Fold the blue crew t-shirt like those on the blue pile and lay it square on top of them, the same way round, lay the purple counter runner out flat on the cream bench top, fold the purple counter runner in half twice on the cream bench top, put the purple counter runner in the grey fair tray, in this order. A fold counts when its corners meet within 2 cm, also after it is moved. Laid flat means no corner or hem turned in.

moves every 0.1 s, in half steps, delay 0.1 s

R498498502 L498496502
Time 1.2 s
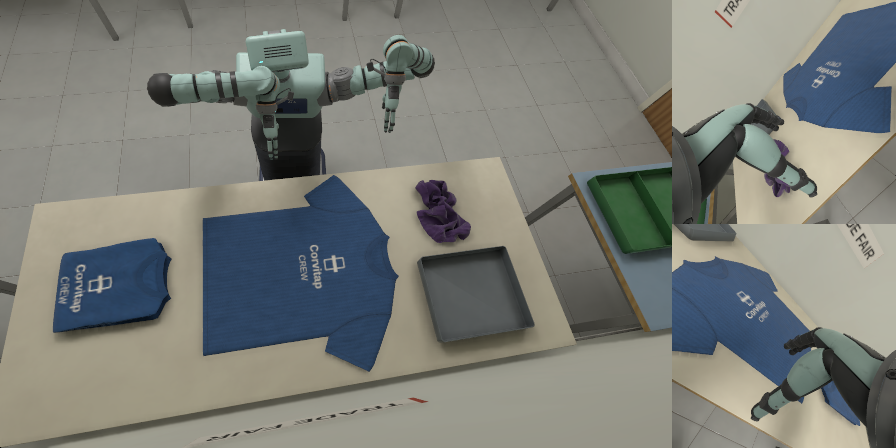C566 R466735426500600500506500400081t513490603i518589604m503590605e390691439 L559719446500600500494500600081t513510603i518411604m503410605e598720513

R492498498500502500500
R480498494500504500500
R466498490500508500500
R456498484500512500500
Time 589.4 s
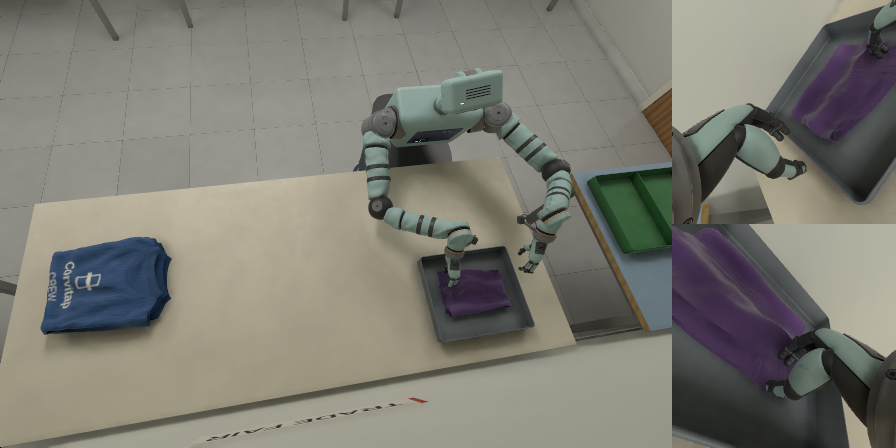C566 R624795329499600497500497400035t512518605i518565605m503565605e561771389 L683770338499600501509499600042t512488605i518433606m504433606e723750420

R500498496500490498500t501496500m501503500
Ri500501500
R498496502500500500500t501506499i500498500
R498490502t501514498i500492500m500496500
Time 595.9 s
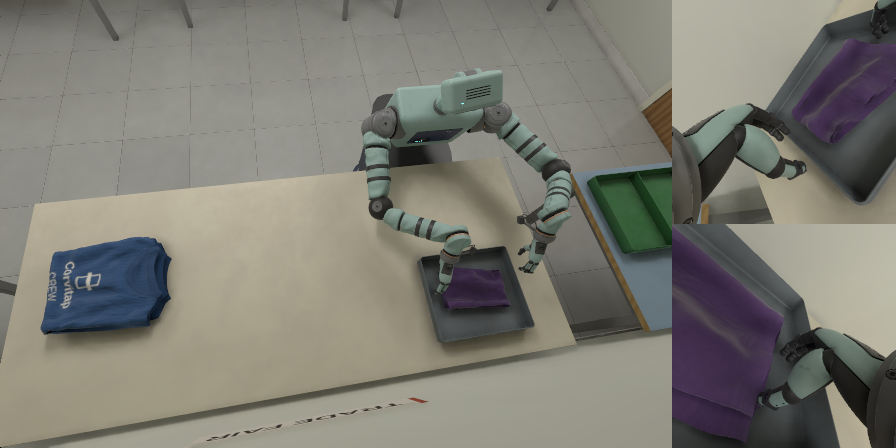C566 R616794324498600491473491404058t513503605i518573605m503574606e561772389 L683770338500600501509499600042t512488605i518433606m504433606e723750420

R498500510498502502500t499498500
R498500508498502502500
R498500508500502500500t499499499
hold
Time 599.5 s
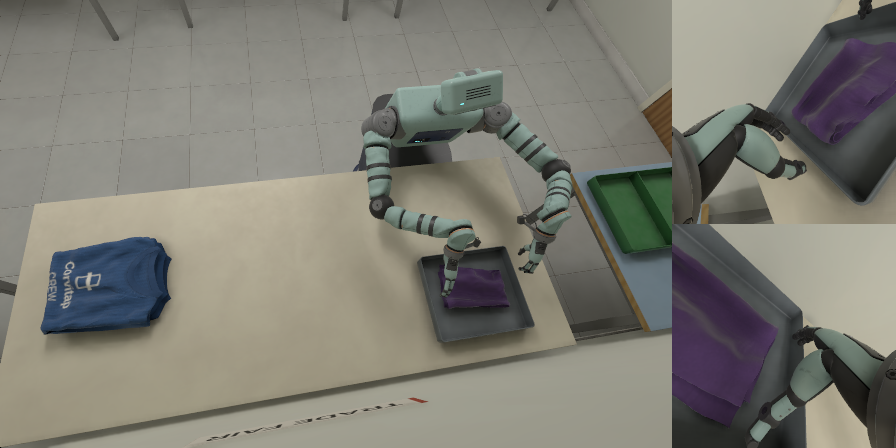C566 R617784326499600497484497401081t513472592i518607592m503607593e561767387 L683770338499600501509499600042t512488605i518433606m504433606e723750420

R500508494502488498500t500501501i500496503m500496503
R502506492502488500500t500502501
R502508492502488500500t500502501i500496503m500496503
R502506494502488498500t500503502i500496503m500496503
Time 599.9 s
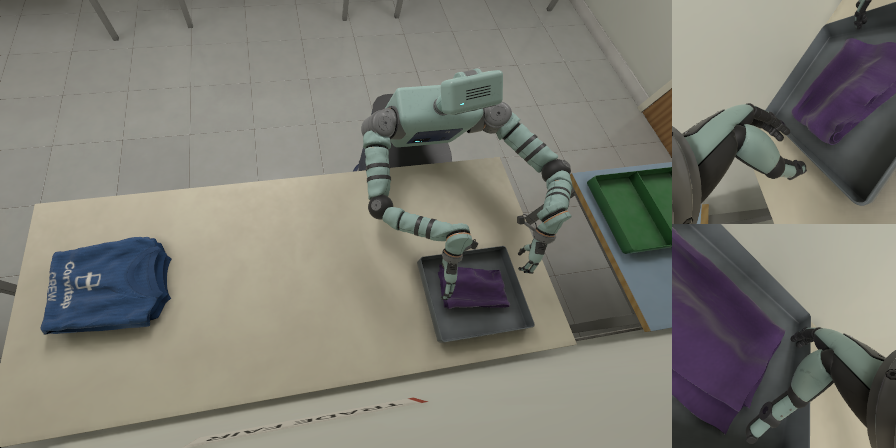C566 R618787323499600499494499400081t513475594i518603595m503603597e560767387 L683770338500600501509499600042t512488605i518433606m504433606e723750420

R500504496500492500500
R498502498500496500500t500502502
hold
Rt500504502i500495502m500498501
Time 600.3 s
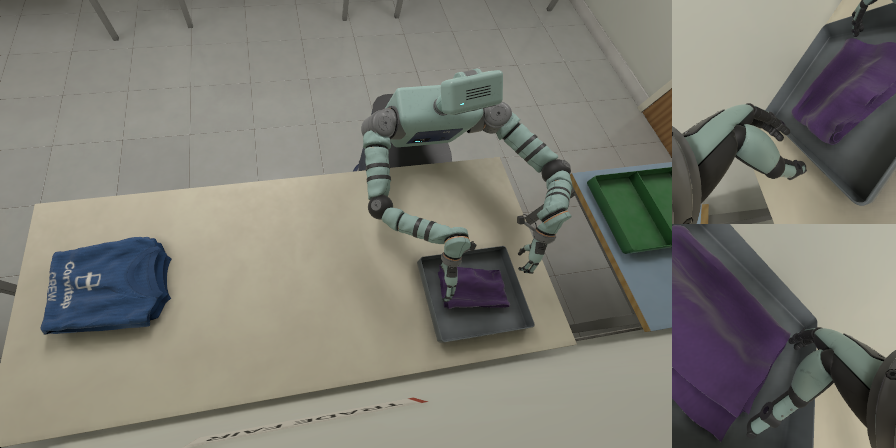C566 R618789322499600500499500400081t513478597i517599598m503600599e560767387 L683770338500600501509499600042t512488605i518433606m504433606e723750420

Rt500500499i501500500m501500500
Rt500502501i500499501m500499501
R498498502m500498501
R498500500t500503502i500498501m500499501
R498500498t500500501i500498501m500498501
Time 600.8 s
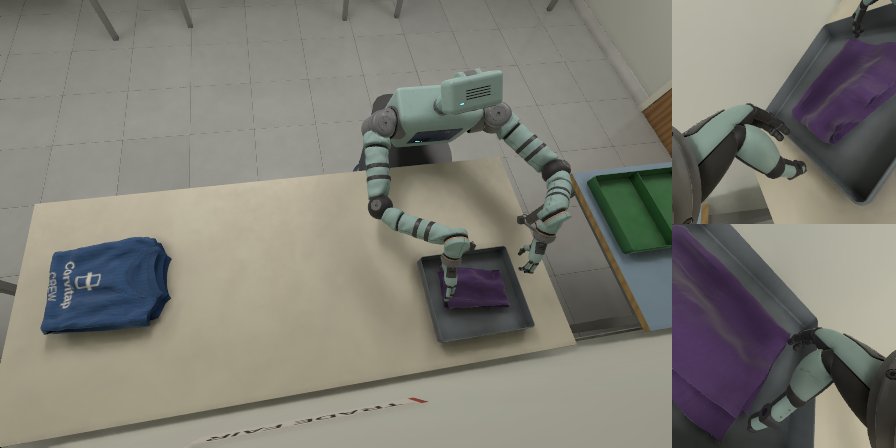C566 R618789322500600500499500400081t513481599i518597599m503598600e560767387 L683770338500600501509499600042t512488605i518433606m504433606e723750420

R500502496t500503501m500499500
R500502496t500506502i500496502m500498501
R498502498498500500500t500503501i500497502m500496503
R498502498498502500500t500502501i500499501m500500501
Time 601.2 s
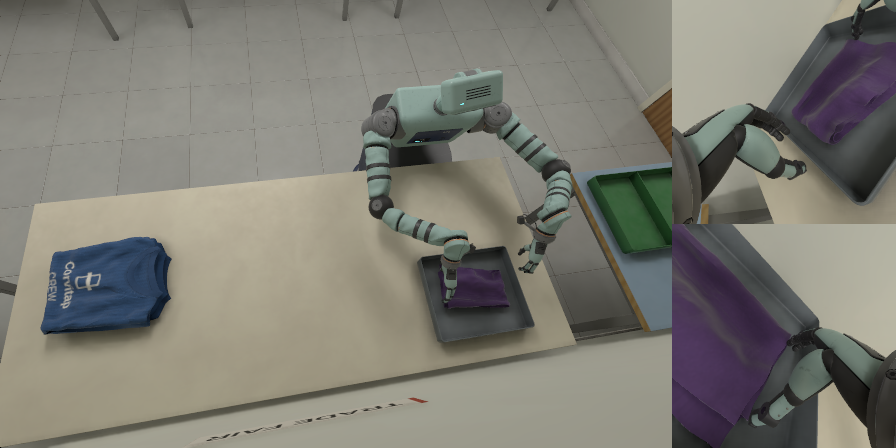C566 R618790320499600500499500400081t513486600i518594601m503596602e560767387 L683770338499600501509499600042t512488605i518433606m504433606e723750420

R498502498t500510503i500494502m500497501
R498504498t500500501i500499501m500498501
R498510500t500502501i500496501m500497501
R500512504t500496499i500502500m500500501
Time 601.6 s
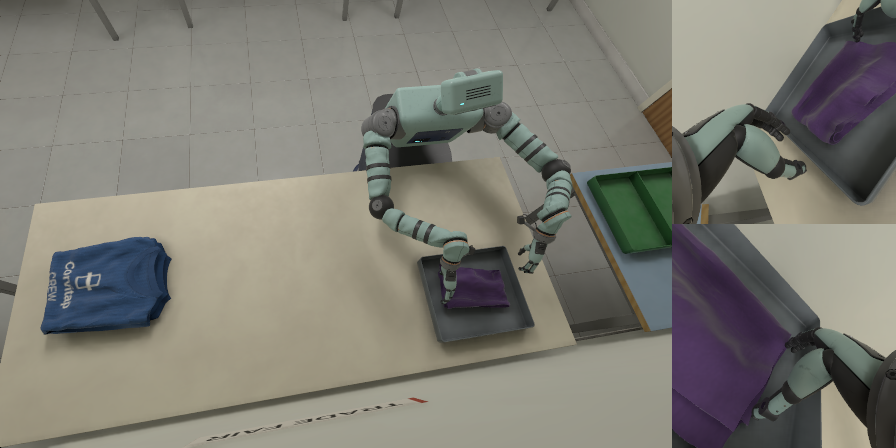C566 R618792319499600499498499400081t513489602i518591603m503593603e561767387 L683770338500600501509499600042t512488605i518433606m504433606e723750420

R500512504
R498510502i500502499
R498506502
R498504504
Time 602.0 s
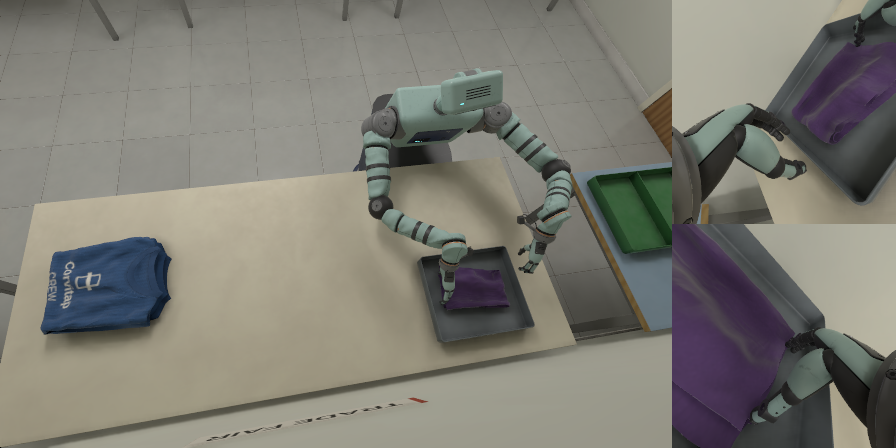C566 R618795319499600499498499400081t513487602i517592602m503594604e561769388 L683770338500600501509499600042t512488605i518433606m504433606e723750420

R498504504
R498502502t500497499i501502499m500501499
R500502500t500497498
R500504498t500495497i500504498m500503498
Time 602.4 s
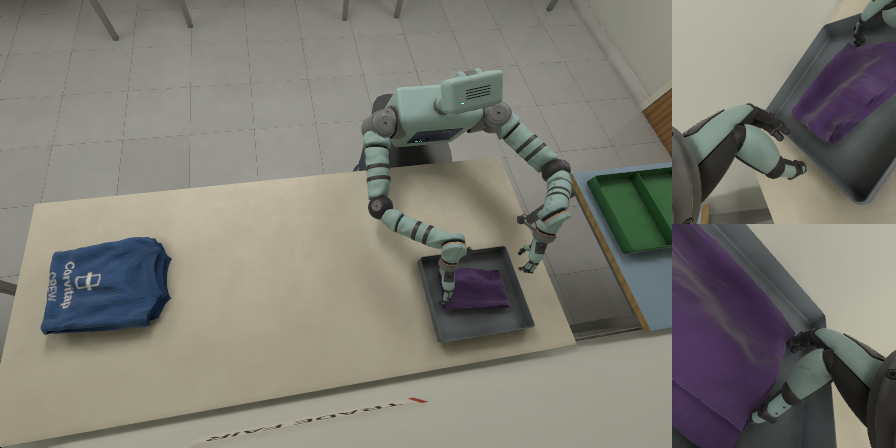C566 R618796319499600499498499400081t512485601i518594601m503594603e561769388 L683770338500600501509499600042t512488605i518433606m504433606e723750420

R498504498500498500500t501496497i500504497
R498502498t501494496i501506496m500504497
R500502498i501505497
R500502498t501494497i501506497m500504498
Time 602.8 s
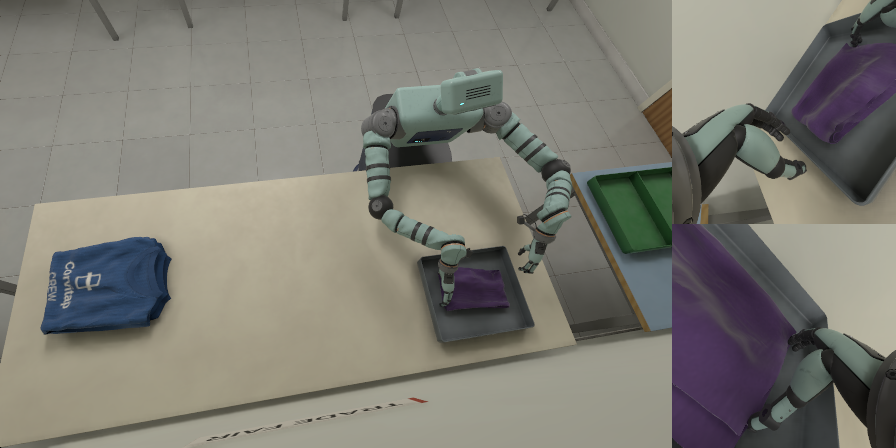C566 R618796318499600499499499400081t512480597i518598598m503598601e561769388 L683770338500600501509499600042t512488605i518433606m504433606e723750420

R500500498t501496498
R500500498500498500500t501495497i500505497m500503498
Ri500501499
R498500500t501496496m500504496
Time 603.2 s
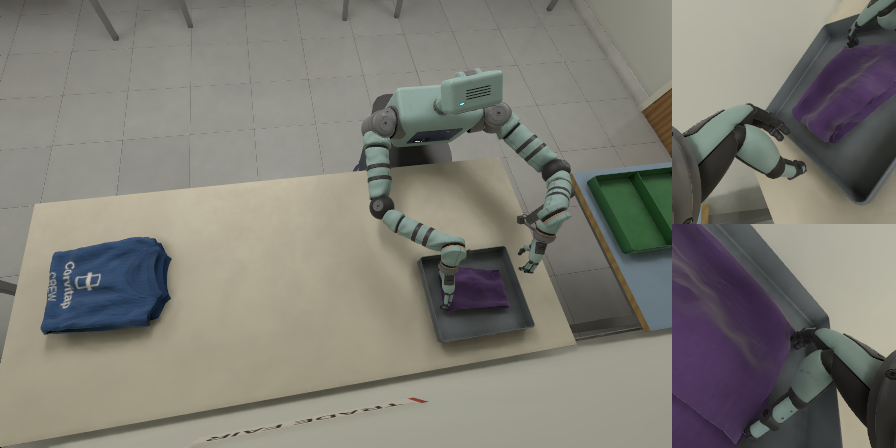C566 R618797317499600499500499400081t513474594i518604595m503601598e562769388 L683770338500600501509499600042t512488605i518433606m504433606e723750420

R498500498m500503498
R498500498t500497497i500502498m500504497
R498500498t500500501
Rt500502502i499503498
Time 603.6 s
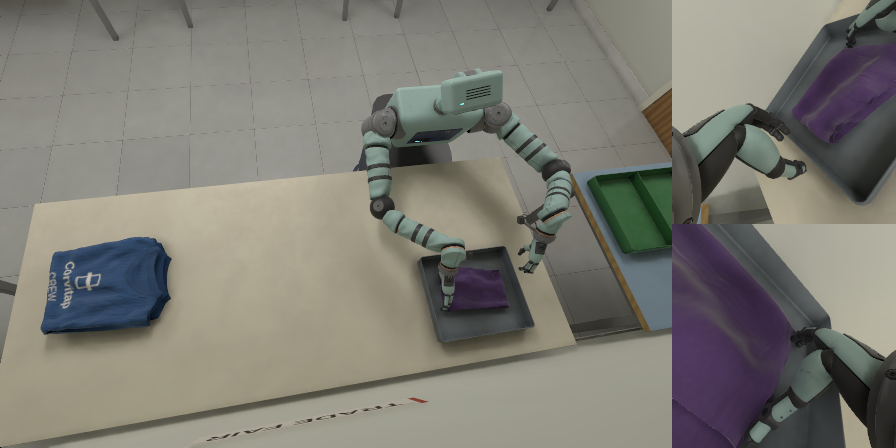C566 R618798316499600499500499400081t513470591i518605594m503606595e562769388 L683770338500600501509499600042t512488605i518433606m504433606e723750420

Rt500501500i499500500m500499500
Rt500504502i500496502m500497501
Rt500507505i500492504m500496502
Rt500508506i500493504m500496502
hold
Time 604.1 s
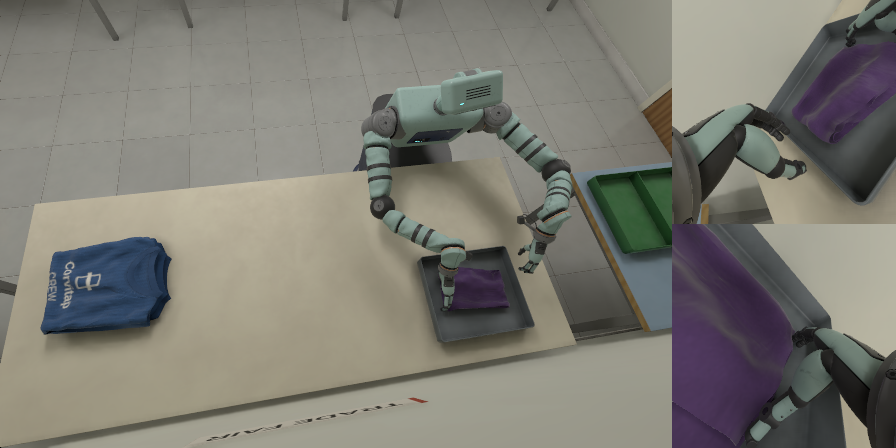C566 R618798316499600499500499400081t513473593i518601596m503603596e562769388 L683770338500600501509499600042t512488605i518433606m504433606e723750420

Rt500507504m500498501
Rt500504502
R498500500498498500500t500502501i500500501m500500501
R498498502494498500500t500501500
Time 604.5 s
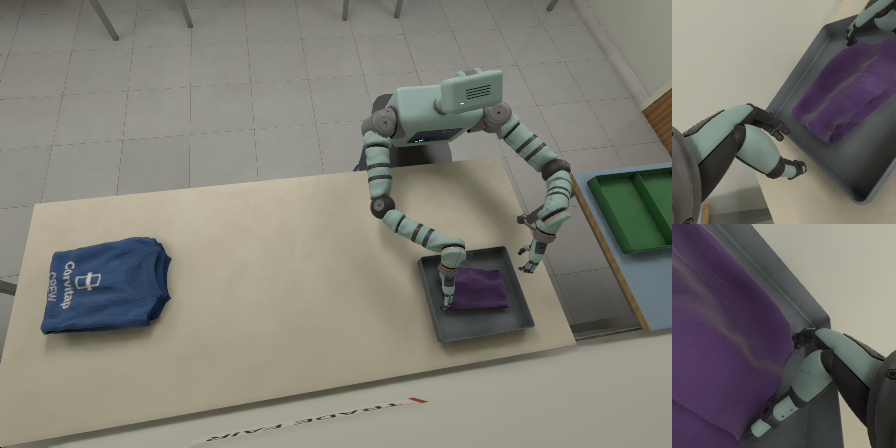C566 R618797316499600499501499400081t512475594i517599597m503601597e562769388 L683770338499600501509499600042t512488605i518433606m504433606e723750420

R498494504488498500500t500502502
R498490506486498500500t500506504i500496502m500498501
R498490510488498500500t500510506i500493503m500496502
R498492510t500516507i500489503m500494502
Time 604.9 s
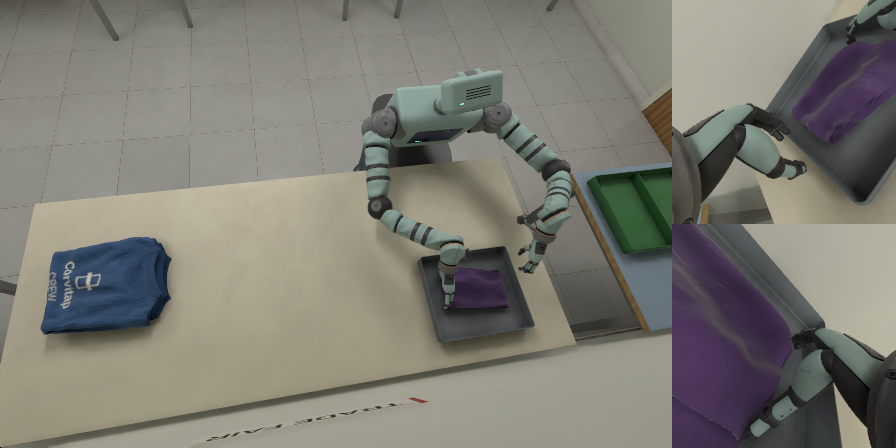C566 R619796316500600492502492400081t513476595i517598599m503600598e560770388 L683770338499600501509499600042t512488605i518433606m504433606e723750420

R496494508496500500500t501517507i500490503m500494502
R496496506t501516506i500492503m500494502
R498498506t501514505i500495502m500496502
R498498508498502500500t501513504i500492504m500492505
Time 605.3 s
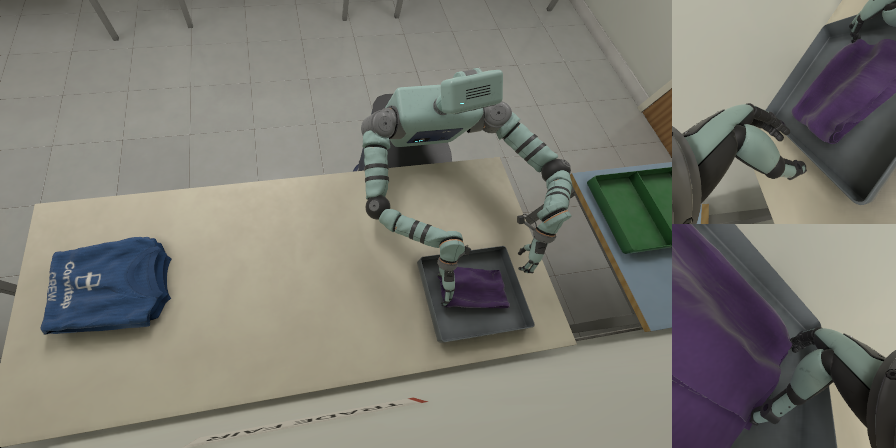C566 R618795318500600490502490400081t512488602i517585603m503592601e558771388 L683770338500600501509499600042t512488605i518433606m504433606e723750420

R496500506t501510503i500495503m500494504
R496502504500502500500t501504501i500500501m500498502
R498502504504502500500t500497499i501507498m500504499
R498504504506500500500t500493498i501510497m500506499
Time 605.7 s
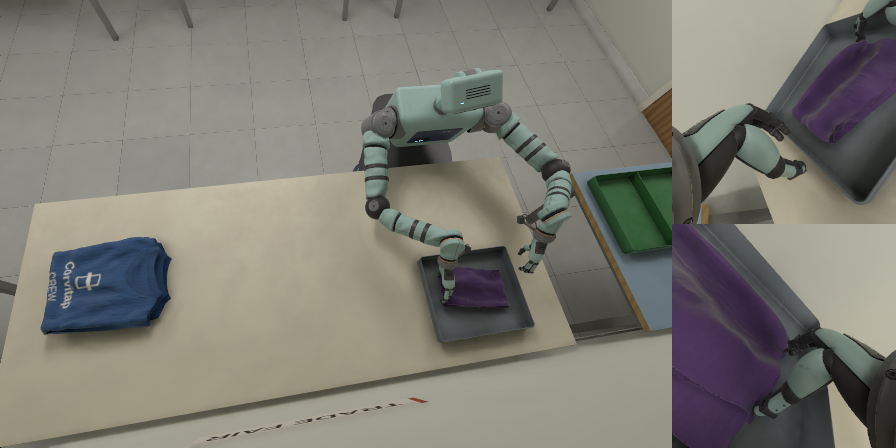C566 R618794319500600491501491400081t513492603i517584605m503588605e558771388 L683770338499600501509499600042t512488605i518433606m504433606e723750420

R498506504508500500500i501509497m500505499
R498506502508500500500t501493497i500504498
R498504502506500500500t501494498
R498504502504500500500
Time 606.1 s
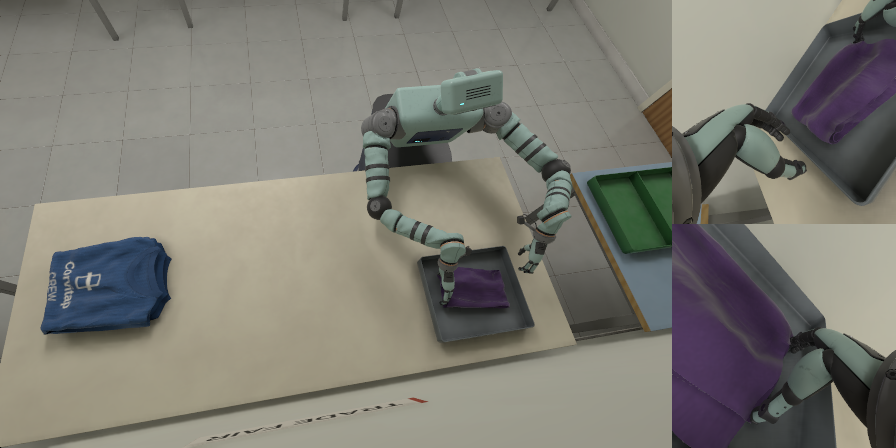C566 R618796319500600498501498400081t512486601i518593602m503593603e560770388 L683770338500600501509499600042t512488605i518433606m504433606e723750420

R500502502504500500500t501495498i500502499m500502499
hold
R500502500t500496497i500504498m500504497
R498502498500498500500t500499499i500504498
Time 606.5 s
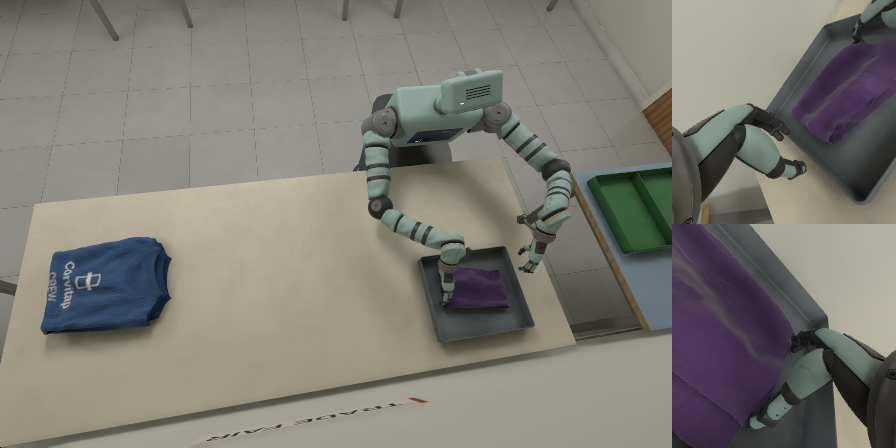C566 R618796319499600500501500400081t513480599i518595601m503595602e561770388 L683770338500600501509499600042t512488605i518433606m504433606e723750420

R498502496t500499499i500505497m501506497
R500502496i500505497m500503499
Rm500501500
R498500500t500501500i500503498
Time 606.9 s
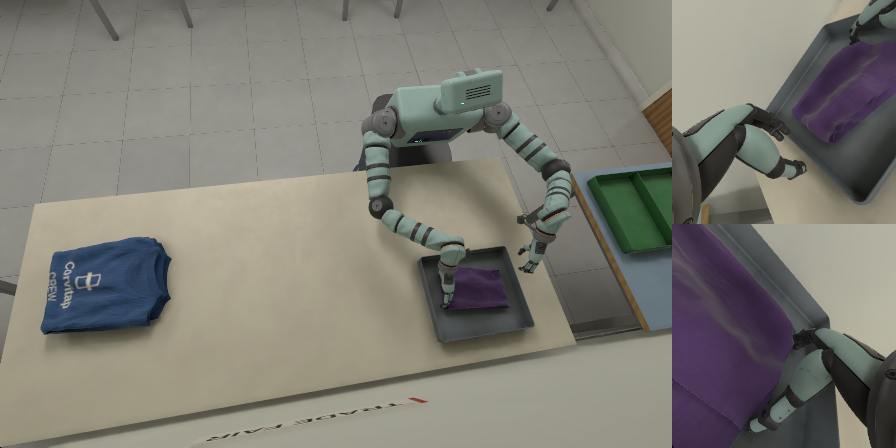C566 R618797318499600500502500400081t513479598i517600598m503600600e561769388 L683770338500600501509499600042t512488605i518433606m504433606e723750420

hold
Ri500499501
Ri500498502
Rt500501501i500499500m500499500
R498500500500498500500t500500501
R498502498t500498499i500501498m500502498
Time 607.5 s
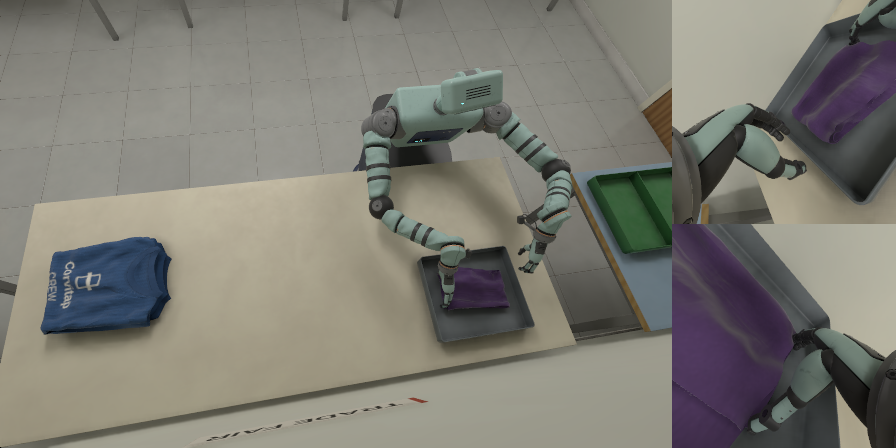C566 R618797318499600500502500400081t513479597i517600598m503599600e561769388 L683770338499600501509499600042t512488605i518433606m504433606e723750420

R500502498t500498498i500502499m500504498
R500504498t498497497i500503498m500506496
R498502498t500497497m500506497
R498502498500498500500t500496496i500504497m501506496
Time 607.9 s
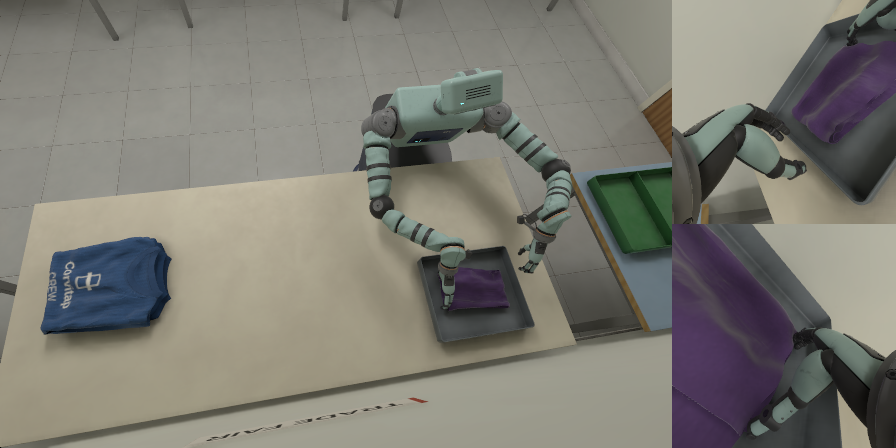C566 R618797317499600500503500400081t512476596i517602596m503602597e562769388 L683770338500600501509499600042t512488605i518433606m504433606e723750420

R498502498t501496497i500504498m500503498
Rt501496496i501506496m500503498
R500500500m500501499
R500500498t500496495i500503497m500503497
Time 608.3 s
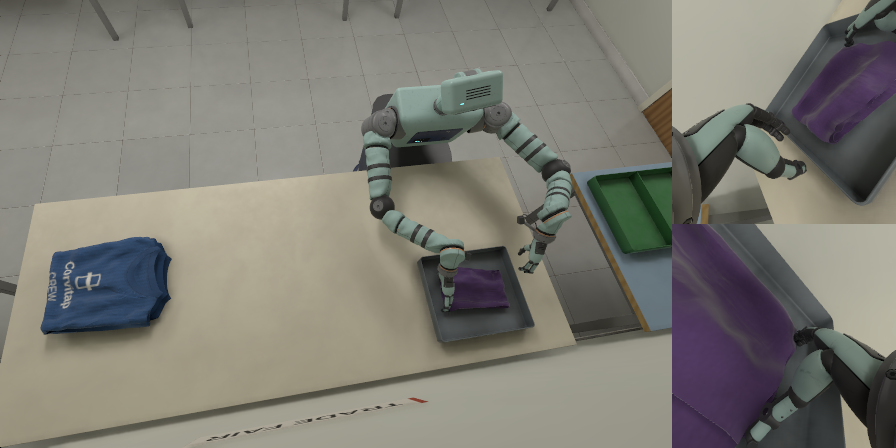C566 R618798316499600500504500400081t513471591i518607593m503607594e562769388 L683770338500600501509499600042t512488605i518433606m504433606e723750420

R500500498t500498498i500501499
R498502498500498498500t500499500
Rt500500501
R498498504500500500500t500501501
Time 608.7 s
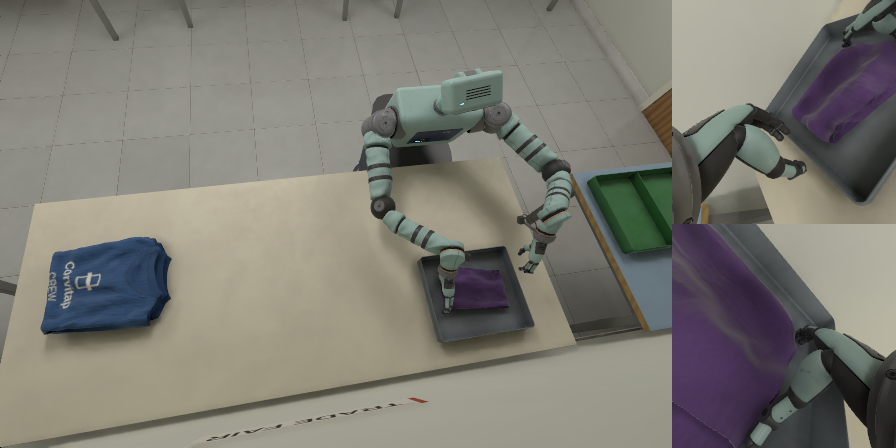C566 R619799315500600500505500400081t513468589i518610590m503610591e562769388 L683770338499600501509499600042t512488605i518433606m504433606e723750420

hold
Rt499501501
R498496502i500500499
R498490502498500500500
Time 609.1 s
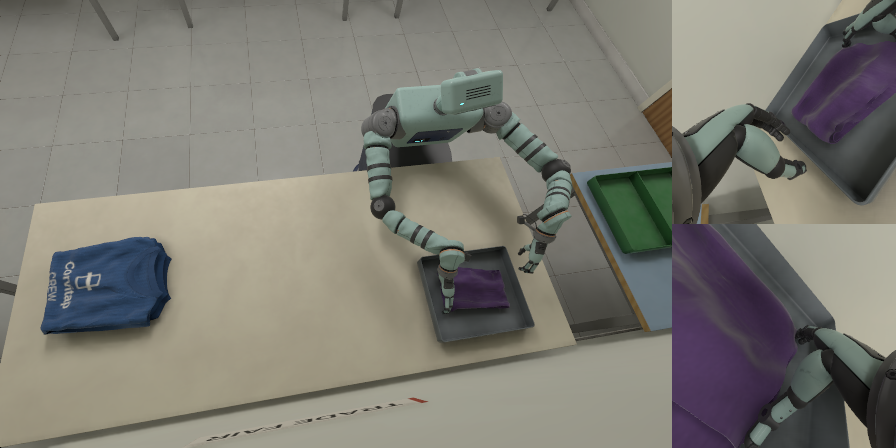C566 R619799315500600500504500400081t513469589i518609590m503610591e563769388 L683770338499600501509499600042t512488605i518433606m504433606e723750420

R498484502496502500500i500501499
R496480502
R494478504498504500500t500502502i500498502m500498502
R494482506498506500500t500505504i500496503m500498501
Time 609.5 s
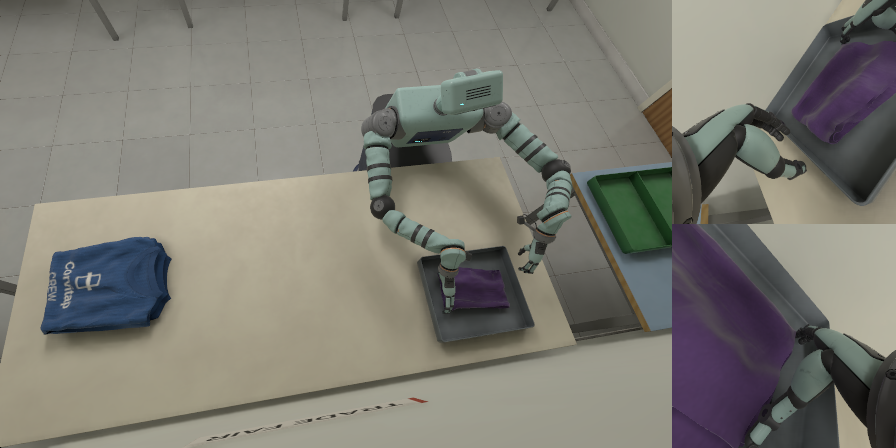C566 R618796315500600498502498400081t512470590i518610590m503610591e562768388 L683770338500600501509499600042t512488605i518433606m504433606e723750420

R496486506t500509506i500494504m500497501
R496490506498504500500t501502502i500497503m500497503
R496492508498504500500i500499501m500499501
R496492510500504500500t500497498i500500501m500499501
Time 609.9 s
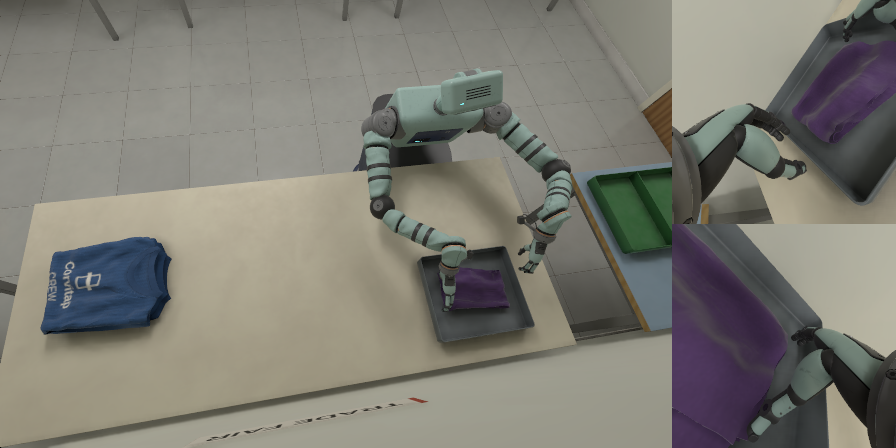C566 R618794316499600497499497400081t513475594i518605594m503607594e562768387 L683770338499600501509499600042t512488605i518433606m504433606e723750420

R496492510500504500500t500501501i500495504m500495504
R498492508498504500500t500503502m500496504e498494498
R498492508i500494504m500496503
R496492510498502500500t500503502i500495503m500495503
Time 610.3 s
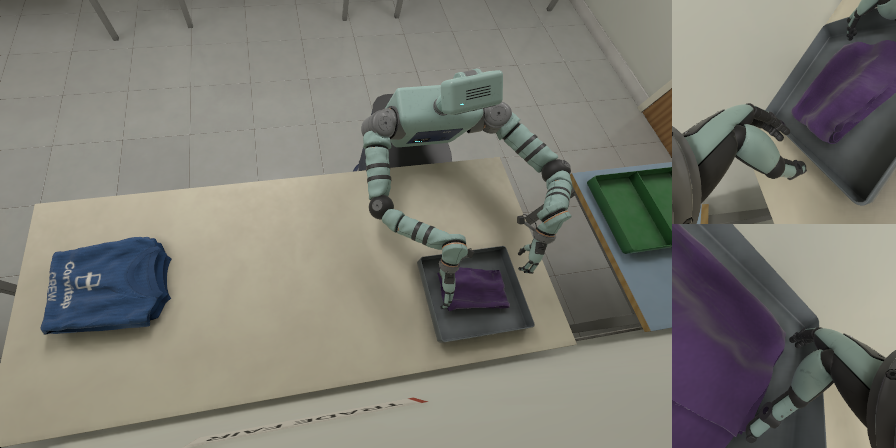C566 R617793317499600496497496400081t513476595i518601597m503603597e561768387 L683770338500600501509499600042t512488605i518433606m504433606e723750420

R496492510498504500500t500505503i500494503m500495503
R496492508t500507505i500496503m500495503
R496494508500502500500t500505503i500496503m500496503
R496494510498504500500t500506504i500496503m500496503
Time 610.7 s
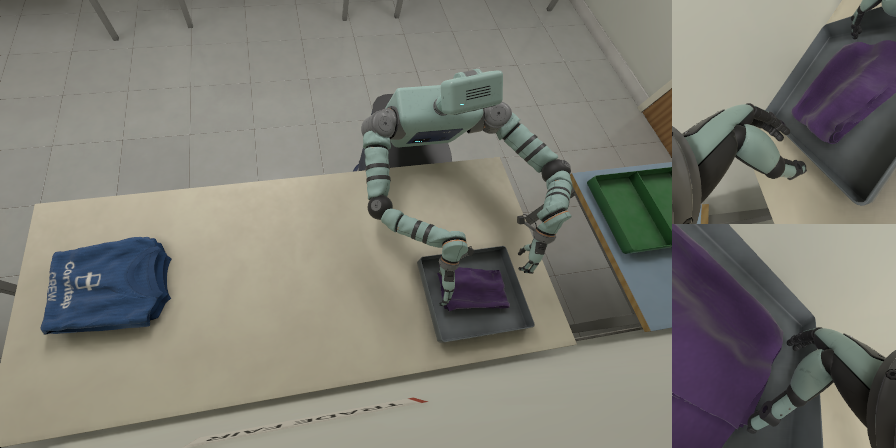C566 R617792318499600495494495400081t513482600i518595601m504597601e560768387 L683770338500600501509499600042t512488605i518433606m504433606e723750420

R498494510498504500500t500504502i500494503m500496503
R498494508498504500500t500506503m500495503
R498494508t500507502i500495502m500494502
R496494510500502500500m500494501
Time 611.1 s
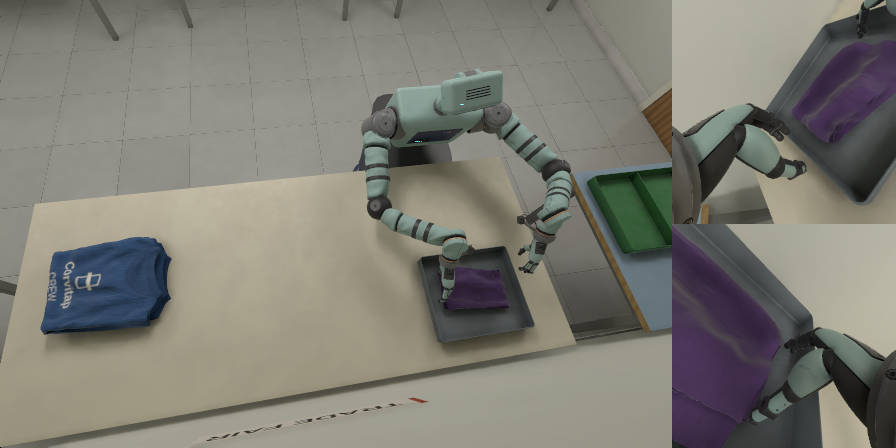C566 R616791320499600494492494401081t513489603i518589604m504591605e559769388 L683770338499600501509499600042t512488605i518433606m504433606e723750420

R496496510498504500500t500504501i500497501m500499500
R498496510498504500500t500510503i500493502m500497501
R498496510t500500501i500495500m500494500
R498498508498502500500t500503500
